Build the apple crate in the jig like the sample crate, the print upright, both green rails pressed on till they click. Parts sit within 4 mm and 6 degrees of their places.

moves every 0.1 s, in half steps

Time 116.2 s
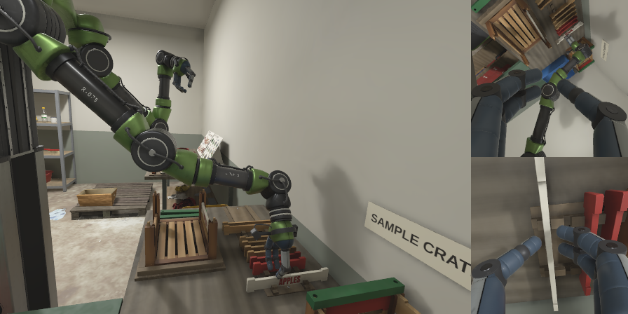C511 R535607398499600505474495597018t500482646i512517646m488517647e449525396 L443474519532577445583449476017t500518646i512483646m488483647e399524542

hold
hold
R495506497
R494512494t500507498i500496499m500495499
R494520494t500503500i500498500m500498500
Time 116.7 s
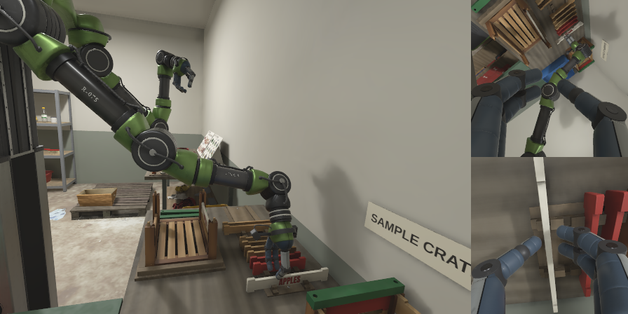C511 R534608398499600505474495597017t500483645i512516646m488517647e449525396 L443474519532577445583449476017t500518646i512483646m488483647e399524542

R496522495t500509497i500493498m500493498
R496520498t500499500i500501500m500500501
R498514499t500498501i500501501
R498508499m500502501
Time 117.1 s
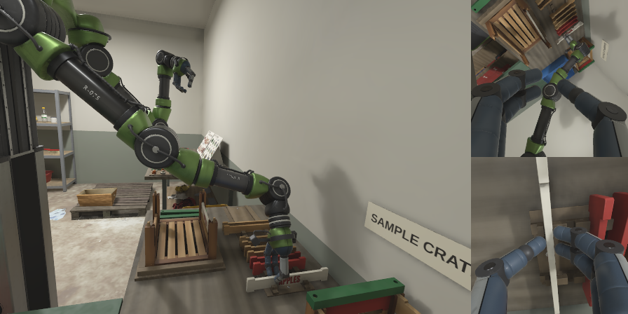C511 R534612398499600505474495597010t500486644i512514646m488514647e451523397 L443474519532577445583449476017t500518646i512483646m488483647e399524542

hold
hold
hold
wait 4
R495496497
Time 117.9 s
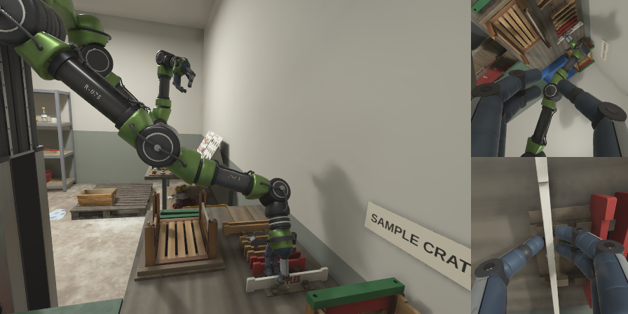C511 R534613398499600505474495597013t500484646i512515647m488514647e452522397 L443474519532577445583449476017t500518646i512483646m488483647e399524542

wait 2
R496498498
hold
Rt500505500i500494500m500494500
hold
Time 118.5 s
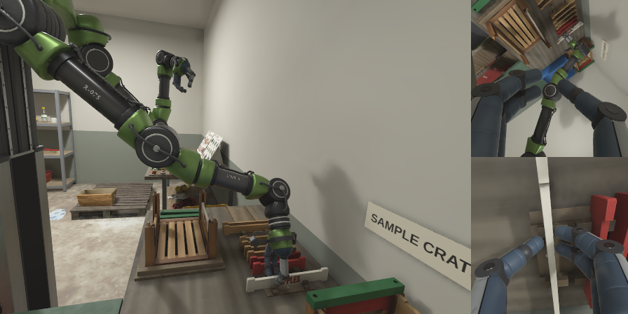C511 R534613398499600505474495597012t500485646i512514647m488514647e452523397 L443474519532577445583449476017t500518646i512483646m488483647e399524542

Rt500505500i500494500
Rt500501500i500494500m500499500
Rt500512495i500491496m500491496
Rt500523487i500483491m500482491
